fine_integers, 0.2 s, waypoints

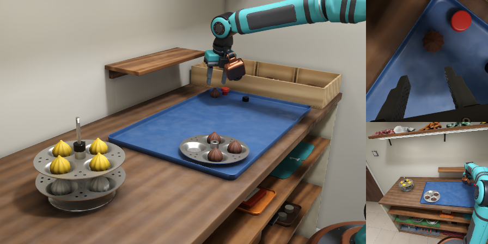R 759 25 86, 21 -11 -97, -50 -87 -1, 50. Camera -189 1239 492, 63 -69 -35, -73 -69 3
75913,2496,8643,29626,-7889,3548,5049

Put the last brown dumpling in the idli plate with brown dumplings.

78753,-1110,7552,29559,-7891,3629,5049
